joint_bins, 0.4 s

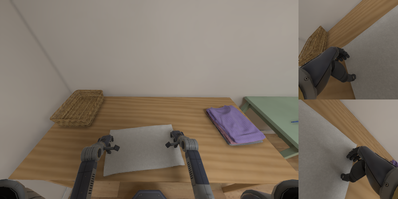R joints 13 -4 -13 95 4 -52 -8, 459 -180 819, 4 0 -100, 99 10 4, 59, tips 15 8 124, 21 82 126, 4 82 125, -12 82 122, -27 85 110. L joints -19 -14 27 107 6 -56 1, 409 265 848, 3 0 -100, -99 -13 -3, 64, tips 15 -7 124, 21 -86 126, 4 -86 125, -12 -88 121, -28 -89 109. Torso joints 674. Base. Head 0 42. Camera 116 0 1542, 74 0 -67, 0 -100 0

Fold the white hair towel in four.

128 130 129 131 132 123 122 185 128 126 128 128 131 128 128 131 128 128 131 128 128 131 127 128 128 128 128 128 128 128 171 128 128 128 128 128 128 128 128 128 128 128 128 128 128 128 128 128 128 128 128 128
